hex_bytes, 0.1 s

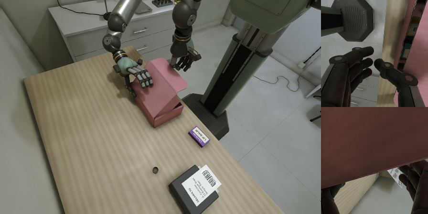R -40 514 440, 57 44 -70, 51 -85 -12, 91, tips 0 -56 145, 23 53 147, 0 53 147, -23 54 147. L 132 455 537, 15 98 12, -82 19 -53, 1, tips 0 8 144, 23 -11 147, 0 -11 147, -23 -11 147. Base. Camera 625, 8 82 56, 100 -10 0

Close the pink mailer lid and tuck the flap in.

8098048068067F47E64B88008008008008008008008008008008008008008248657DA7FA806E82800800800800800800800800800800800800800800800
